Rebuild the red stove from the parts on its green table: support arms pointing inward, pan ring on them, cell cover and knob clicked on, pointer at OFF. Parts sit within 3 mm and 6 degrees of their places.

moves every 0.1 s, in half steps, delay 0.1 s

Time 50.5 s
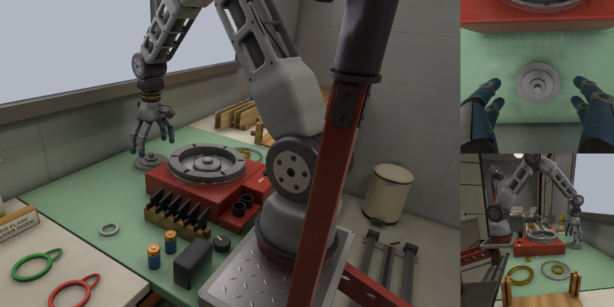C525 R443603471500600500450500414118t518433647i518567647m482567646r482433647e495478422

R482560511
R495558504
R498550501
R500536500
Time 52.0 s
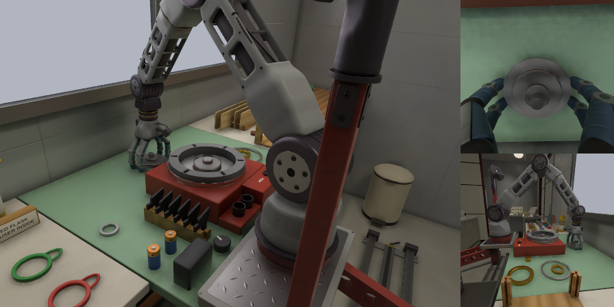C525 R440619473500600500450500414101t519442646i518559646m482558646r482442646e488487429

Rt500505502i500480501m500481501r500516501
R501498498t500518502i500465499m500466499r500532500
R502488499t500528501i500456496m500457496r500544496
R502472499t500527500i500459496r500545496
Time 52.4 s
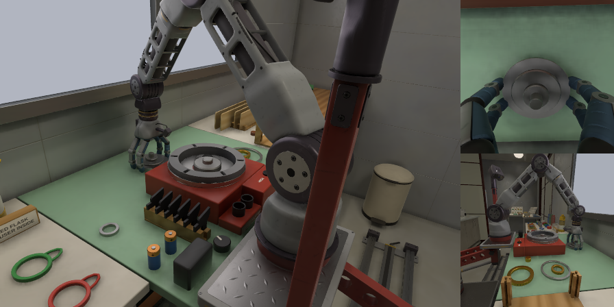C525 R440619473500600500450499414099t519440647i518555646m482555646r482442646e488487429

R502452499i500460496
R505438496
R514426492
R524420483
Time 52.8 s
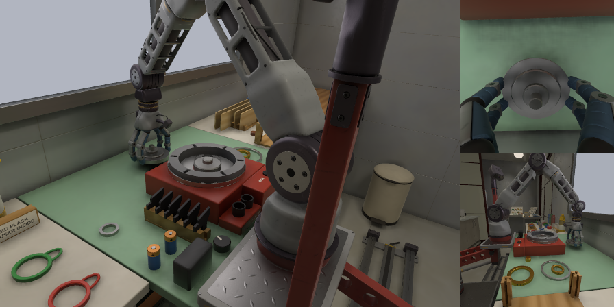C525 R441610473500600500450499414098t519441647i518555647m482554647r482443646e492482425

R540418474
R554422465
R568436455
R577452448
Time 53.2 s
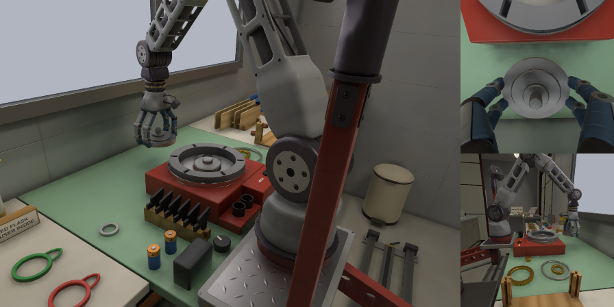C525 R451591466499600500450499414098t519441647i518555647m482554647r482443646e507468412

R584468444
R586480444
R588490443
R587500441
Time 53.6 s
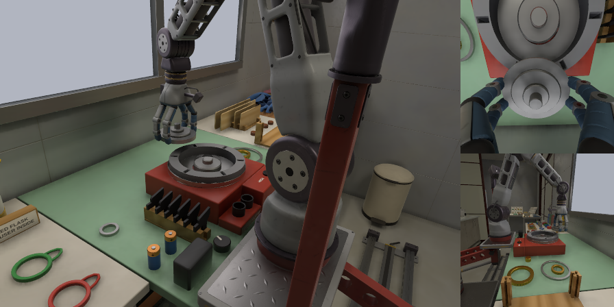C525 R469584454499600500450499414098t519441647i518555647m482554647r482443646e521460399

R584512444
R577520450
R556528463
R531532478
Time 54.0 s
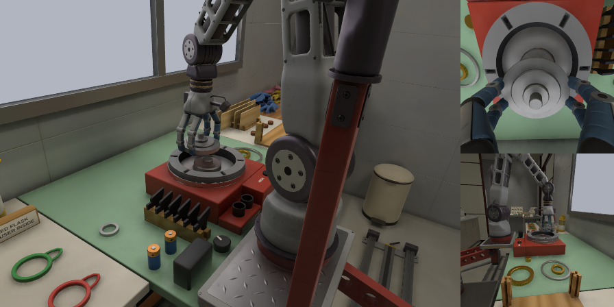C525 R487588443499600500449499414098t519441647i518555647m482554647r482443646e530458391

R512522492
R504506499
hold
R500498500
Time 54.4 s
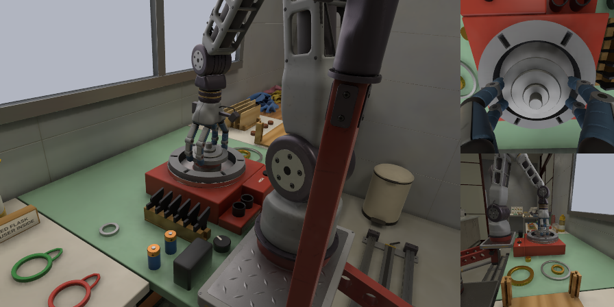C525 R490591441500600500450499414098t519441647i518555647m482554647r482443646e530458392

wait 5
R498502499
R495506497502500499500
R497512497
R499516498
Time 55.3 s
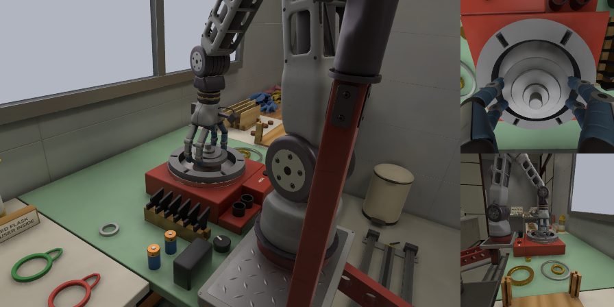C525 R489592440500600500449500414098t519441647i518555647m482554647r482443646e529458393

R500520500
R500518500
R500510500
hold
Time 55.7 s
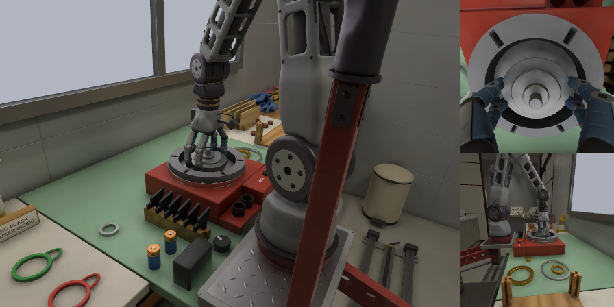C525 R489596440500600500450500414098t519441647i518555647m482554647r482443646e526459396

hold
Rt499520501i501469499m501469499r501534499
Rt500507501i500489501m500490501r500512501
Rt500499500i500501500m500501500r500499500
hold
Rt500499500
R498498501i500500501m500500501r500500501
R500484500t500498500i500502500m500502500r500498500
R500466500t500495500i500508500m500508500r500494500
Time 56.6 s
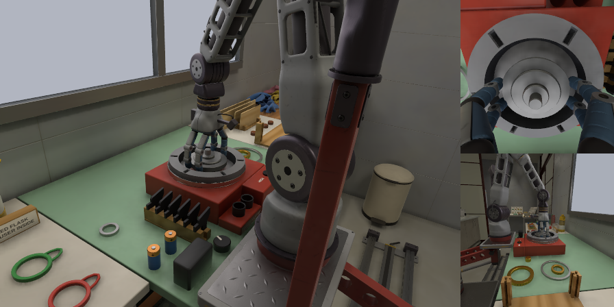C525 R489596440500600500449500414103t519438647i518557646m482557647r482440646e526459396

R500452500t500493499i500510500m500510500r500492500
R500450500t499496500i500508500r500494500
R502468499t499499500
R500490500
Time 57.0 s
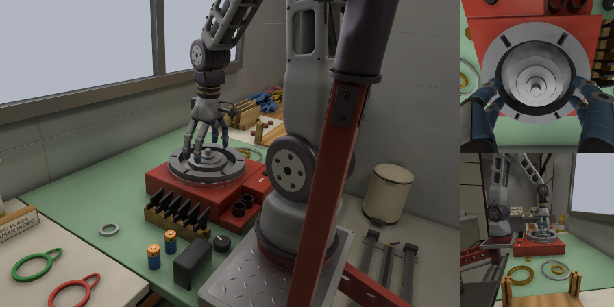C525 R489586440500600501450500414119t519432647i518567647m482567647r482432647e533457388

R500500500
R500500500
R501498504t500502500i500498500m500499500r500502500
R509484524500504500500t500506500i500495500m500495500r500505500
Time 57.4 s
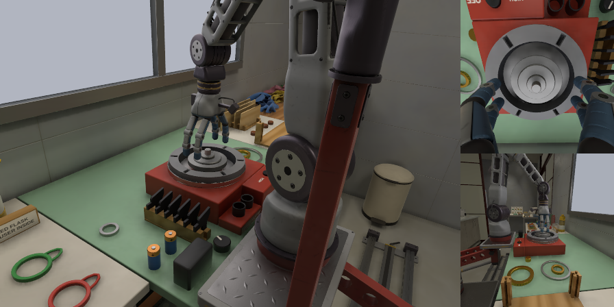C525 R489586440500600500450500414119t518433647i518567647m482567647r482432647e533457388

R518472549500508500500t500509500i500492500m500492500r500509500
R527478571500510500500t500510500i500490500m500490500r500510500
R533496584500512500500t500508500i500489500m500490500r500511500
R535508592500512500500i500489500m500489500r500511500
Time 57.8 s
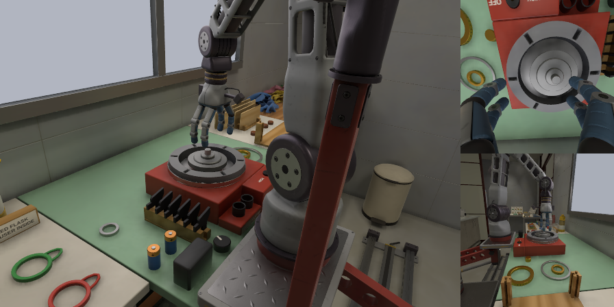C525 R495582455499600500443500418096t518444647i518556647m482557647r482444647e532458393

R535514592502512499500t500504500i500488500m500489500r500512500
R535520590501512498500t500505500i500488500m500489500r500512500
R534524588501512498500t500507500i500490500m500490500r500505500
R534530588500514500500t500508500i500495500m500496500r500505500
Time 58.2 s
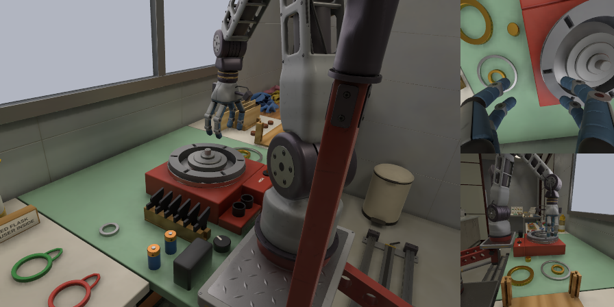C525 R501585472500600500437500422079t518449647i518544647m482546647r482456647e530460404

R533532586500514500500t500508500i500497500m500496500r500503500
R533538584502512499500t500501499i500493499m500493499r500508499
R532542580502512499500t500518497i500467492m500466492r500533493
R529550577502512499500t500499500i500501500m500499500r500501500
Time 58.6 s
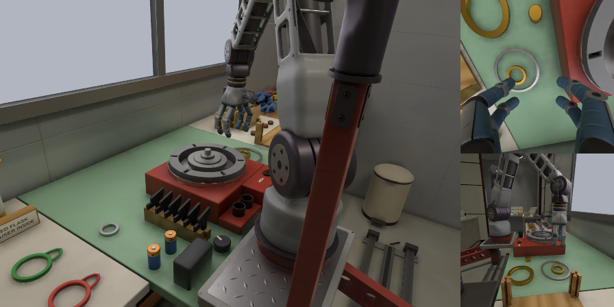C525 R508593491500600500430500429065t518456647i518538646m482538646r482462646e529467421

R527558571502512499500t500501500i500508501m500507501r500493501
R520564555502510499500t500501501i500511503m500511503r500490503
R513564536500508500500t500503500i500505501m500506501r500495501
R506540515500506500500t500499500i500504500m500504500r500496500
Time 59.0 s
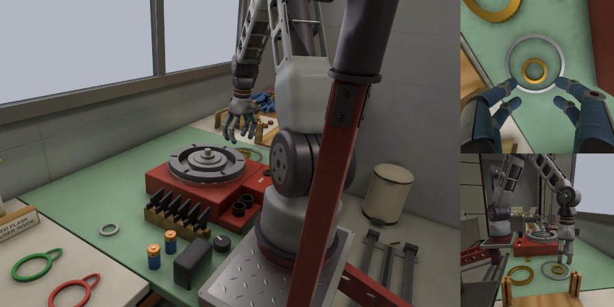C525 R513606505500600499424500435058t518462647i518536647m482536647r482464647e529476437

R503514503
Rt500497500
hold
hold
hold
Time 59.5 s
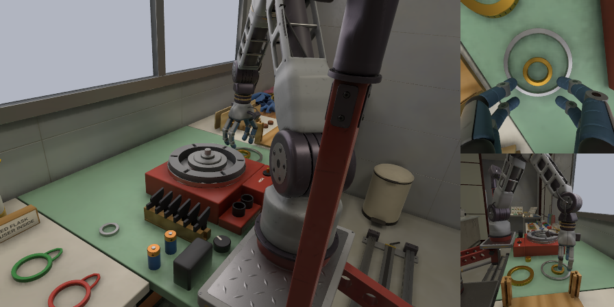C525 R514609506500600500423500436064t518460647i518540646m482540647r482460646e528479441

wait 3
R509510487500506500500
R517522474502512499500
R516530477502512499500
R511534486500508500500
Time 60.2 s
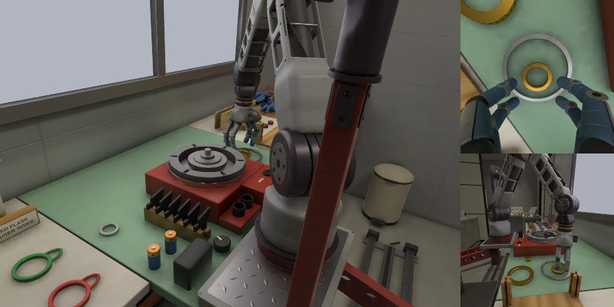C525 R516612502500600500419500441064t518460647i518540646m482540647r482460646e529479441

R507532494
R501524498500502500500
R500512500
R500504500
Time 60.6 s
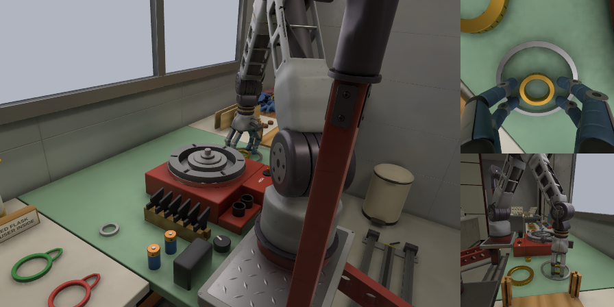C525 R517618501500600500418500443064t518460647i518540646m482540647r482460646e529481444

hold
hold
Rt500504500i500496500m500497500r500503500
R500500500t500507500i500493500m500493500r500507500
Rt500510500i500489500m500490500r500510500
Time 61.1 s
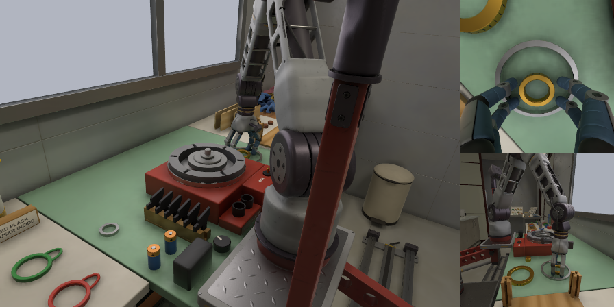C525 R517618501500600500418500443062t518462647i518539646m482539646r482461646e529481444

Rt500504500i500496500m500496500r500504500
Rt500506499i500492499m500492499r500508499
Rt500511498i500484497m500485497r500515497
Rt500517495i500475493m500476493r500524493
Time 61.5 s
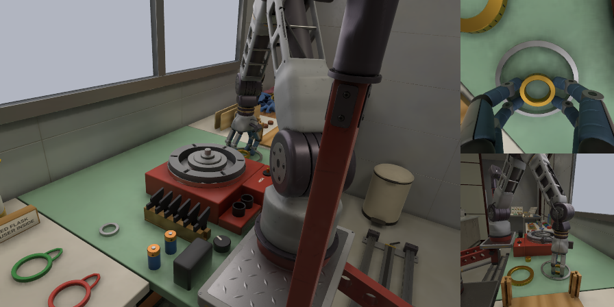C525 R517618501500600500418500443048t518468647i518533646m482531646r482469646e529481444

R500498500t500517495
R500486500i500476493m500480494r500520494
R499472498r500519494
R496458495500498500500
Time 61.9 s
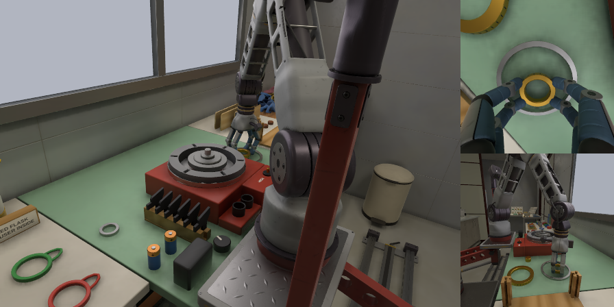C525 R517615501500600500418500443046t519470646i518531646m482528646r482473646e529479442

R494450485500496500500
R488442472500496500500
R481438458500496500500
R473438443500494500500
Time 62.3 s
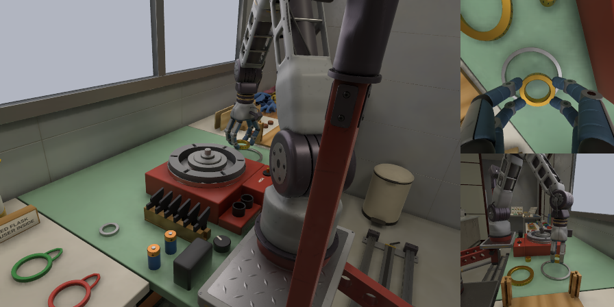C525 R515603495500600501419501441046t519470646i518531646m482528646r482473645e530472431

R468438432498494501500
R466442427498494501500
R465446423500494500500
R462452421500494500500
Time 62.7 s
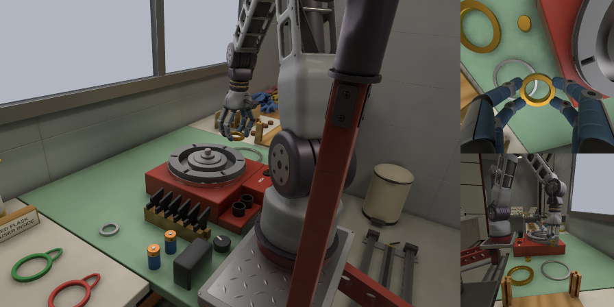C525 R507591479500600501422501437046t519470646i518531646m482528646r482473645e530463413

R462456419498494501500
R461460418498494501500
R460464414498494501500
R460474412498494501500
